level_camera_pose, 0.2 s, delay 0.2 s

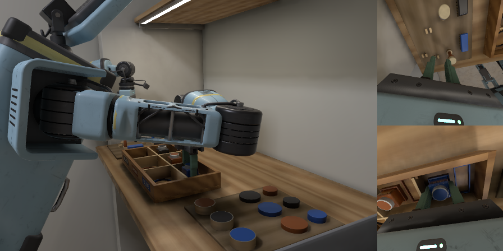R -7 320 880, 0 100 0, 42 0 -91, 41. L -276 203 1299, 0 100 0, -3 0 -100, 24. Base. Camera 358, -1 19 98, 100 4 0
R498580470500600500542500409041 L431551575500600500497500400024 B500500500

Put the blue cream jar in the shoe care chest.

R498580470500600500542500409056
